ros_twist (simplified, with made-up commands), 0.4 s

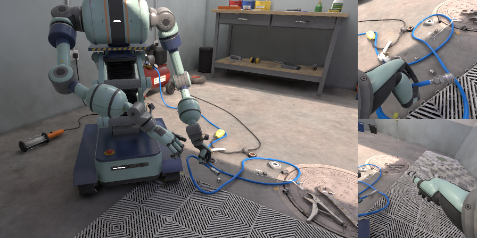R 472 155 317, -21 23 -95, 72 70 1, 0, tips 65 95 80, 23 80 105, 5 84 111, -13 78 106. L 280 392 88, 41 -12 -90, 54 -77 35, 0, tips 13 -37 106, 18 -56 109, 6 -46 62, -10 -43 55. Camera 1337 -37 844, -89 23 -39, 24 97 3

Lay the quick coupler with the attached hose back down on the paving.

right_twist: {linear: {x: 0.000, y: 0.000, z: 0.000}, angular: {x: 0.00, y: 0.00, z: 0.00}}
right_gripper: {position: 0.000}
right_thumb: {thumb_x: 0.000, thumb_y: 0.000, thumb_z: 0.000}
right_index: {index_x: 0.000, index_y: 0.000, index_z: 0.000}
right_middle: {middle_x: 0.000, middle_y: 0.000, middle_z: 0.000}
right_ring: {ring_x: 0.000, ring_y: 0.000, ring_z: 0.000}
left_twist: {linear: {x: -0.023, y: -0.007, z: -0.098}, angular: {x: 0.12, y: -0.02, z: 0.25}}
left_gripper: {position: 0.000}
left_thumb: {thumb_x: 0.000, thumb_y: 0.000, thumb_z: 0.000}
left_index: {index_x: 0.000, index_y: 0.000, index_z: 0.000}
left_middle: {middle_x: 0.000, middle_y: 0.000, middle_z: 0.000}
left_ring: {ring_x: 0.000, ring_y: 0.000, ring_z: 0.000}
